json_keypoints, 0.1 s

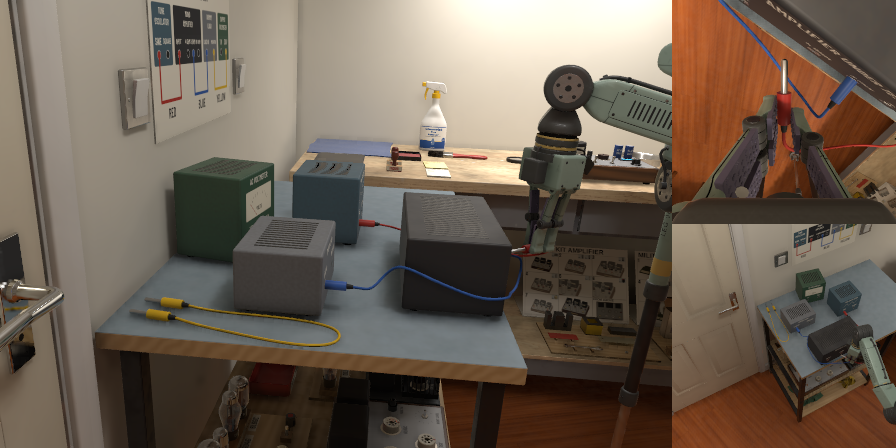R 687 148 87, 4 0 -100, 20 -98 1, 13. Base. Camera 1240 902 386, -25 -92 -31, -97 25 4
{"arm": {"points": [681.4, 147.3, 207.2, 683.4, 163.7, 87.2, 690.0, 131.7, 87.4]}, "base": [0.0, 0.0, 0.000]}

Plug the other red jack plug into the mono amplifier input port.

{"arm": {"points": [691.6, 195.1, 204.2, 698.0, 205.0, 84.3, 696.5, 184.9, 84.3]}}
